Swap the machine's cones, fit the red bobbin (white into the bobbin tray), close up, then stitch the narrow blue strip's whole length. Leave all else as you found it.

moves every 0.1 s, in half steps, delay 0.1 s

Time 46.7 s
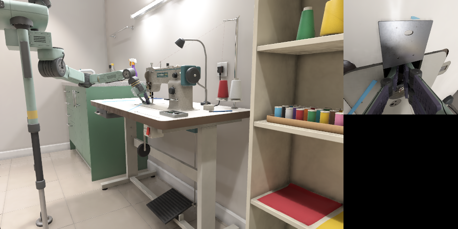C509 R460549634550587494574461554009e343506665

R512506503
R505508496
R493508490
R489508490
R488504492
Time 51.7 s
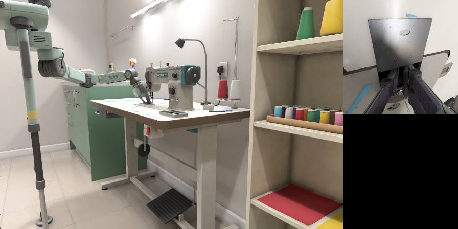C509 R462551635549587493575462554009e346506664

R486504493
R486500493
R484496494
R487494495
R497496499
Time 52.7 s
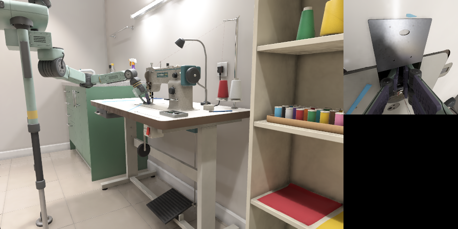C509 R462551635549587493575462554009e346506664

R488504492
R486500493
R484496494
R485494496
R497496499
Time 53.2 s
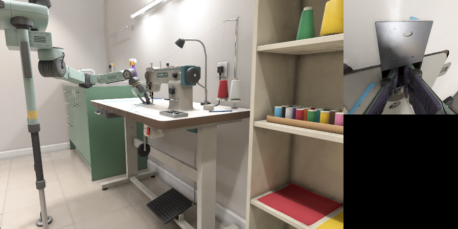C509 R460550635550587494574461554010e344507665

R512500503
R514508502
R505512498
R494512492
R487510490
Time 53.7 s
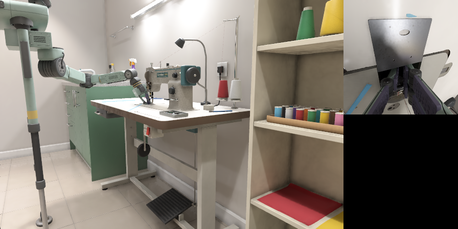C509 R462551635549587493575462554009e346507664

R486506493
R486500493
R484496494
R487494495
R497496499
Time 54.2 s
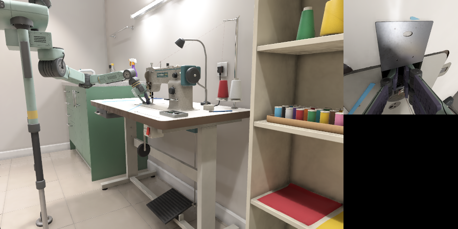C509 R460550635550586494574461555010e344507665

R511500504
R512508503
R505512498
R494512492
R489508490
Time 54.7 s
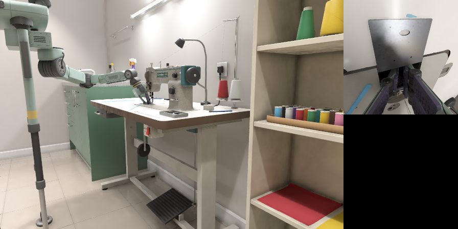C509 R462551635549587493575462554009e346507664

R488506492
R486500493
R484496494
R487494495
R497496499
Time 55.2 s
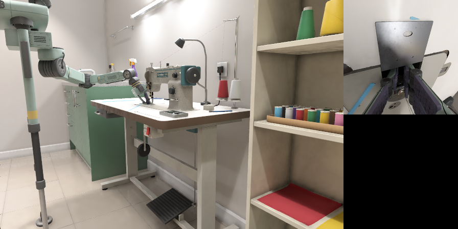C509 R460550635550587494574461554010e344507665

R511500504
R512508503
R505512498
R494512492
R489508490
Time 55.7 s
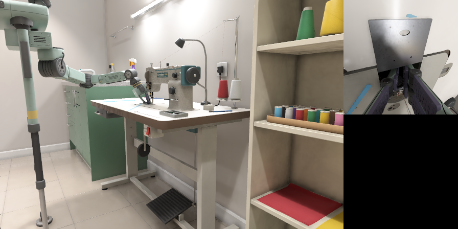C509 R462551635549587493575462554009e346507664

R488504492
R486500493
R484496494
R485494496
R497496499
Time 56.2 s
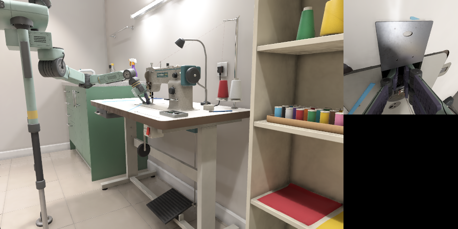C509 R460550635550587494574461554010e344507665

R511500504
R514508502
R505512498
R494512492
R488508492
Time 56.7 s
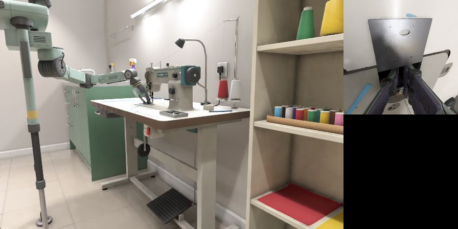C509 R462551635549587493575462554009e346507664

R488506492
R486500493
R484496494
R484494494
R492496497
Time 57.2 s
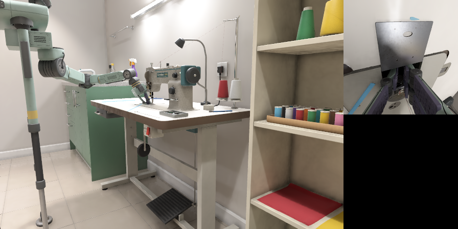C509 R460550635550587494574461554010e344507665

R502500499
R504502500
hold
hold
R505500502
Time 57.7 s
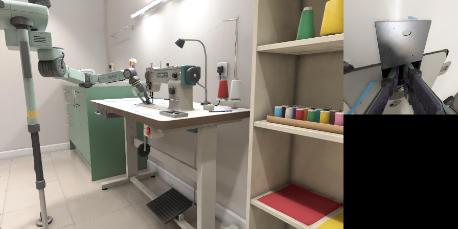C509 R460549635549587493575462554008e344506665

R511502504
R510508502
R503512497
R494512492
R487508490
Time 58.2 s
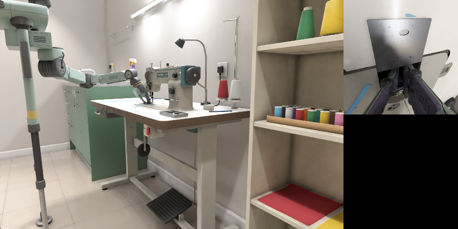C509 R462551635549587493575462554009e346507664

R486504493
R486500493
R484496494
R486494493
R499496498
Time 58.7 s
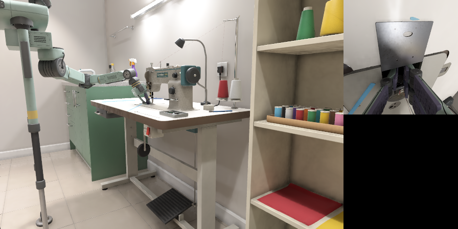C509 R460550635550587494574461555010e344507665

R512500503
R512508503
R505512498
R494512492
R490508491
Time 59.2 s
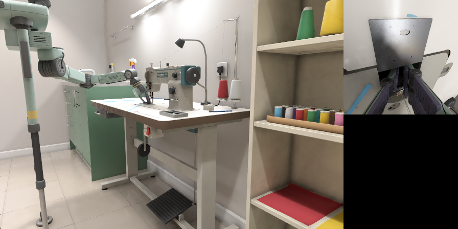C509 R462551635549587493575462554009e346507664

R488506492
R486500493
R484496494
R487494495
R497496499
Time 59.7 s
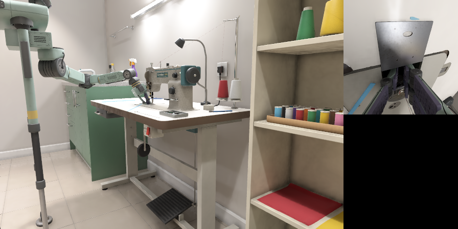C509 R460550635550587494574461554010e344507665

R511500504
R512508501
R505512498
R495512494
R490508491
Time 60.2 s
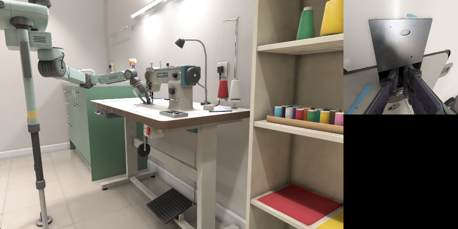C509 R461551635549587493575462554009e346507664

R488504492
R486500493
R484496494
R487494495
R497496499
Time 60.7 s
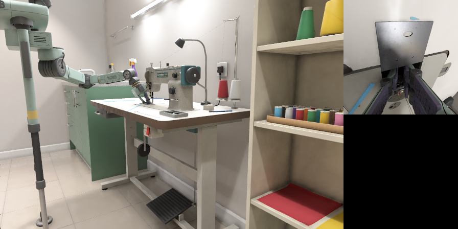C509 R460550635550587494574461555010e344507665

R511500504
R512506501
R505512498
R494512492
R490508491
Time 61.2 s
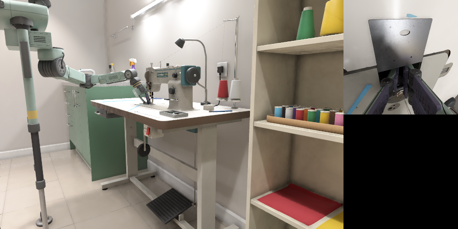C509 R462551635549587493575462554009e346507664

R488504492
R486500493e493490503
R484496494
R487494495
R497496499
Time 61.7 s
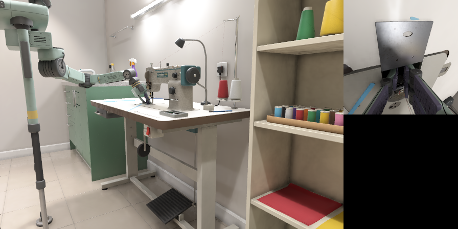C509 R460550635550587494574461554010e344506665

R511500504
R512506501
R505512498
R494512492
R490508491
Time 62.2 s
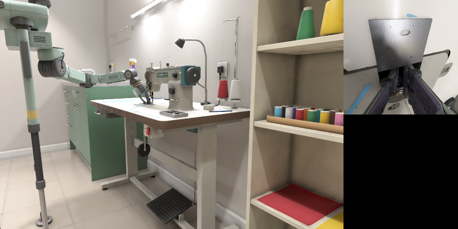C509 R462551635549587493575462554009e346506664

R488506492
R486500493
R484496494
R485494496
R497496499
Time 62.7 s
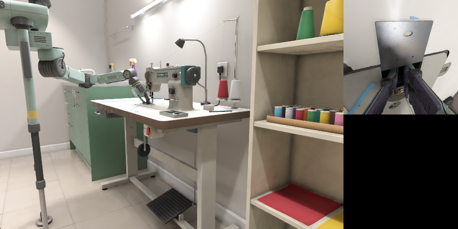C509 R460550635550587494574461554010e344506665

R511500504
R514508502
R505512498
R494512492
R487508490
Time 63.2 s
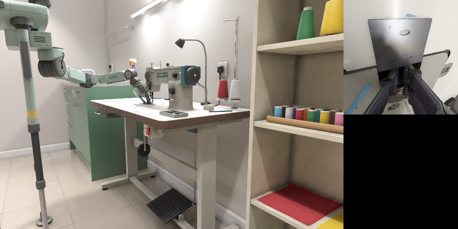C509 R462551635549587493575462554009e346506664

R486506493
R486500493
R484496494
R487494495
R499496498
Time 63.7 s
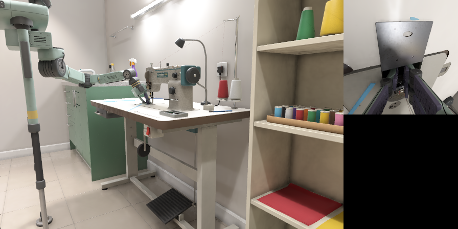C509 R460550635550586494574461554010e344507665

R512500503
R512508501
R504512498
R495512494
R490508491
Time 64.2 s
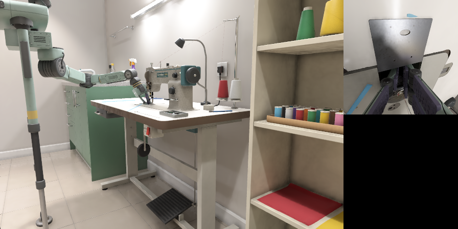C509 R461551635549587493575462554009e346506664

R488504492
R486500493
R484496494
R484494494
R492496497
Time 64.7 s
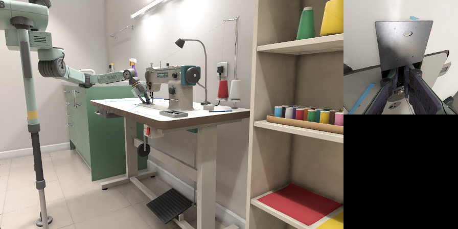C509 R460550635550587494574461554010e344507665

R502500499
R504502500
hold
hold
R505500502
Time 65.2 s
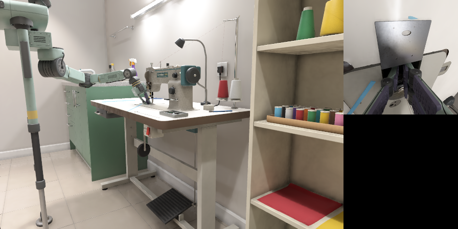C509 R460549635549587493575462554008e344506665

R511502504
R508506503
R502512495
R494514492
R490510491
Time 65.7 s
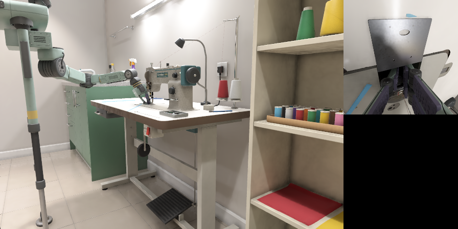C509 R462551635549587493575462554009e346506664

R486504493
R486500493
R484496494
R487494495
R497496499
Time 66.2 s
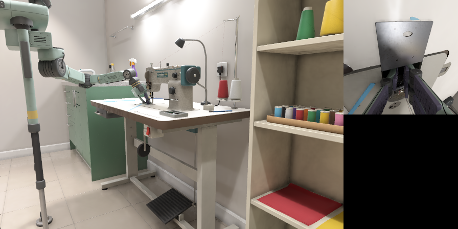C509 R460550635550587494574461554010e344507665

R512500503
R514508502
R505512498
R494512492
R487510490
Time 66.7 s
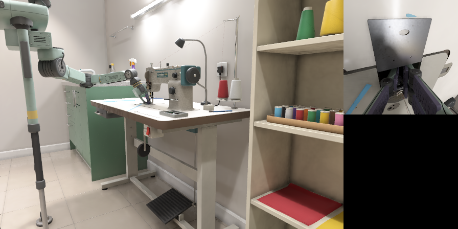C509 R462551635549587493575462554009e346507664

R486504493
R486500493
R484496494
R487494495
R497496499
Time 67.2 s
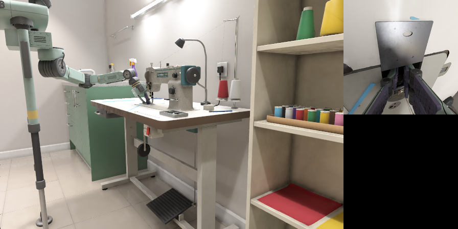C509 R460550635550587494574461554010e344507665

R511500504
R514508502
R505512498
R494512492
R487508490
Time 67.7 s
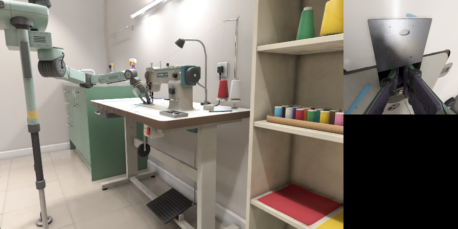C509 R462551635549587493575462554009e346507664

R488506492
R486500493
R484496494
R487494495
R497496499
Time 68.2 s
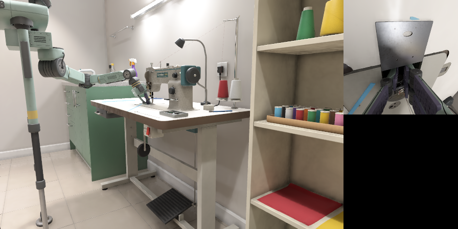C509 R460550635550587494574461554010e344507665

R511500504
R512508501
R505512498
R495512494
R490508491
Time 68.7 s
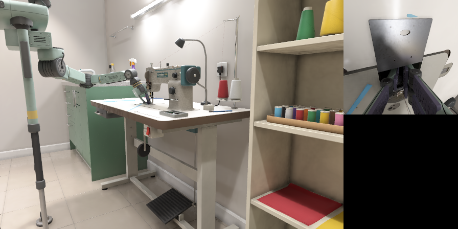C509 R461551635549587493575462554009e346507664

R488506492
R486500493
R484496494
R485494496
R497496499
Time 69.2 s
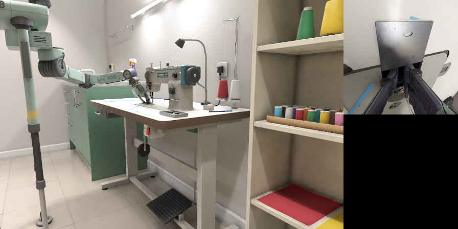C509 R460550635550587494574461554010e344507665

R511500504
R514508502
R505512498
R494512492
R487508490
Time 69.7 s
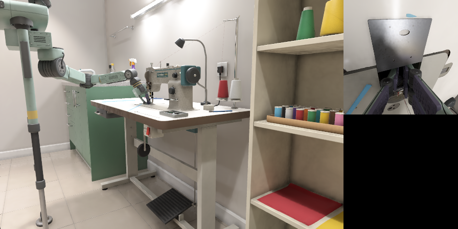C509 R462551635549587493575462554009e346507664

R488504492
R486500493
R484496494
R486494493
R499496498
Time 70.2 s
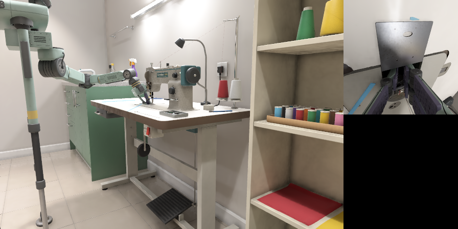C509 R460550635550587494574461554010e344507665

R512500503
R512508503
R504512498
R494512492
R489508490
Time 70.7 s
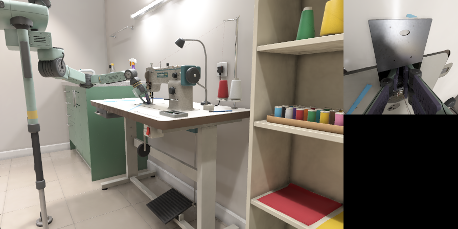C509 R461551635549587493575462554009e346507664

R488504492
R486500493
R484496494
R487494495
R497496499
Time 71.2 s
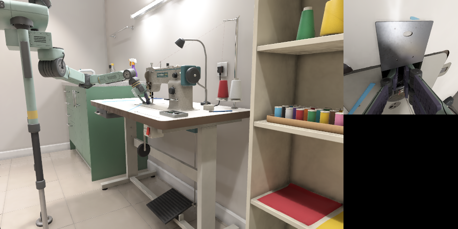C509 R460550635550587494574461554010e344507665

R511500504
R512506503
R505512498
R494514492
R489508490
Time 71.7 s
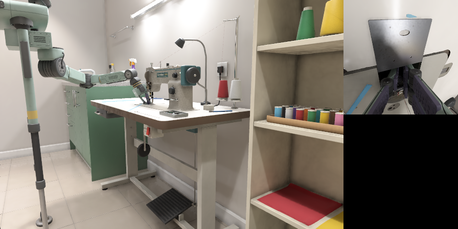C509 R462551635549587493575462554009e346507664

R488504492
R486500493
R484496494
R484494494
R491496495
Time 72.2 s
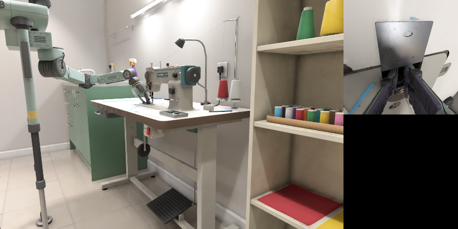C509 R460550635550587494574461554010e344507665

R502500499
hold
R502500499
R500500500
hold
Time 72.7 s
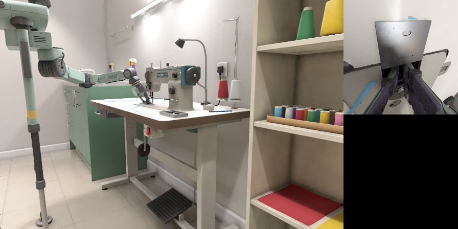C509 R460549635549587493575462554008e344507665

hold
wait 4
R506500504
R511502506
R507508501
R500514496
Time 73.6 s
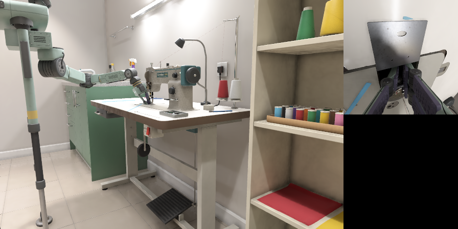C509 R462549635548587493576462554008e345506664

R494512492e494502501
R490508491e490498502
R488504492
R486500493
R484496494
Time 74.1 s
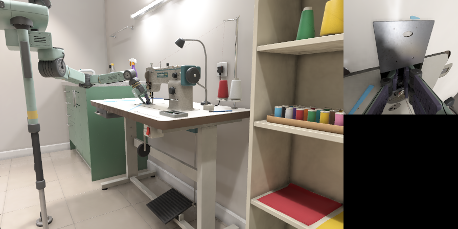C509 R461551635550587494574461554010e344507665

R487494495
R498496501
R511500504
R512506503
R505512498
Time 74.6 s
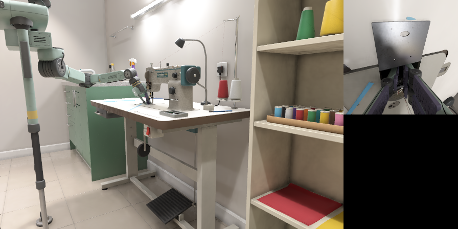C509 R461550635549587493575462554008e345506665

R494512492
R489508490
R488504492
R486500493
R484496494
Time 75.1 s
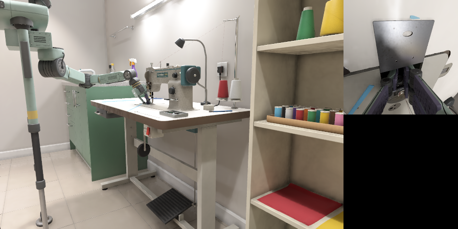C509 R461551635550587494574461554010e344507665

R487494495
R498496501
R511500504
R512508503
R505512498
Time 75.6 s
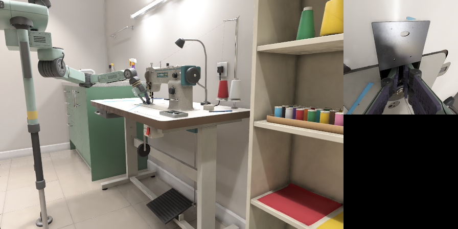C509 R461550635549587493575462554008e345506665

R494512492
R490508491
R488506492
R486500493
R484496494
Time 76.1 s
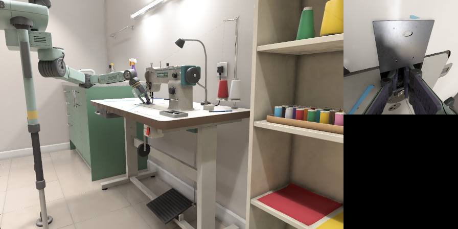C509 R461551635550587494574461554010e344507665

R485494496
R498496501
R511500504
R512508503
R505512498
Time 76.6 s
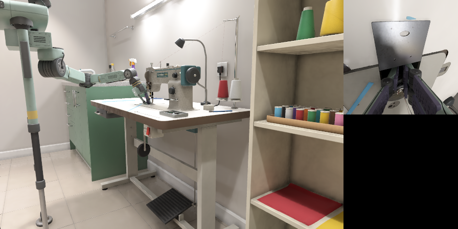C509 R461550635549587493575462554008e345506665

R494512492
R489508490
R488504492
R486500493
R484496494
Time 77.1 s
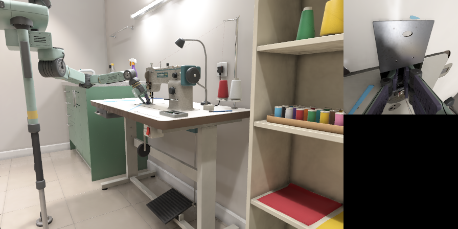C509 R461551635550587494574461554010e344507665

R487494495
R498496501
R511500504
R512508503
R505512498
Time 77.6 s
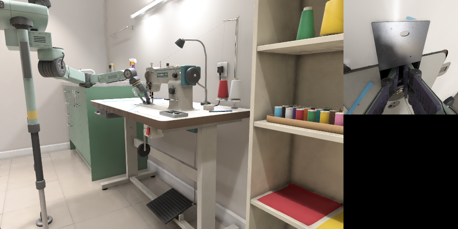C509 R461550635549587493575462554008e345506665

R495512494
R490510491
R488504492
R486500493
R484496494
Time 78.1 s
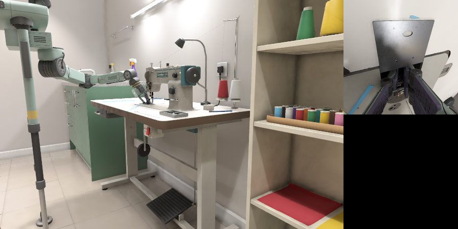C509 R461551635550587494574461554010e344507665

R485494496
R492496497
R502500499
R503500501
hold
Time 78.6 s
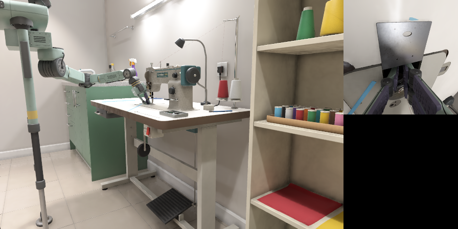C509 R460549635549587493575462554008e344506665

hold
R506500504
R511502506
R509508500
R502514495
